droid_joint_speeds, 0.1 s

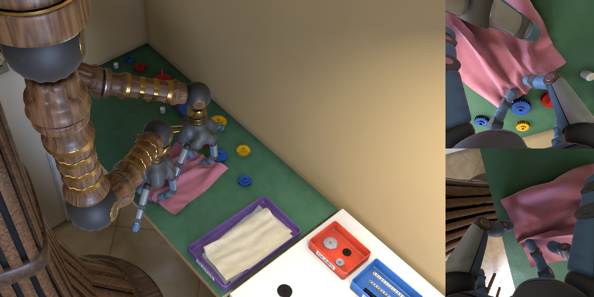R joints -71 -3 20 75 10 -72 85, 312 81 802, -11 9 -99, 79 -60 -14, 42, tips 0 -32 179, 146 0 158, 1 31 179, -145 0 158. L joints 40 2 -53 70 1 -71 -43, 501 159 798, 1 1 -100, -56 83 0, 27, tips 0 23 178, 144 0 159, 0 -23 178, -144 0 159. Torso joints 723. Base. Camera 21 -1018 2297, 29 59 -75, 91 -41 3

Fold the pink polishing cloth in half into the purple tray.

[0.00, 0.00, 0.00, 0.00, 0.00, 0.00, 0.00, 0.78, 0.000, 0.000, 0.000, 0.000, 0.000, 0.000, -0.011, 0.008, -0.005, 0.000, 0.000, 0.000, -0.01, 0.01, -0.01, -0.03, 0.01, 0.02, -0.03, 1.00, 0.000, -0.025, -0.011, -0.018, 0.000, 0.010, 0.000, 0.031, -0.015, 0.018, 0.000, 0.010, 0.000, 0.000, 0.000, 0.00]
